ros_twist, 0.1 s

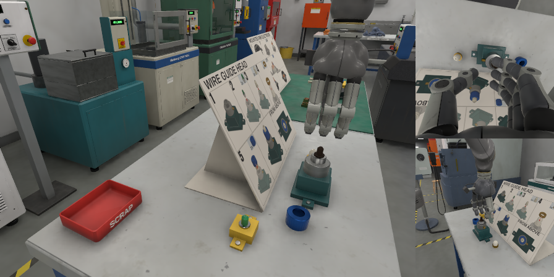R 234 -361 1007, 5 5 -100, 70 71 7, 27, tips 0 -26 175, 30 23 178, 0 24 178, -30 23 178. Base. Camera 671 30 1236, -33 -83 -46, -93 37 0

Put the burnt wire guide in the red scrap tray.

twist: {linear: {x: 0.060, y: 0.052, z: -0.038}, angular: {x: 0.00, y: 0.00, z: 0.00}}
gripper: {position: 0.027}
thumb: {thumb_x: 0.000, thumb_y: 0.000, thumb_z: 0.000}
index: {index_x: 0.000, index_y: 0.000, index_z: 0.000}
middle: {middle_x: 0.000, middle_y: 0.000, middle_z: 0.000}
ring: {ring_x: 0.000, ring_y: 0.000, ring_z: 0.000}
cmd_vel: {linear: {x: 0.000, y: 0.000}, angular: {z: 0.00}}
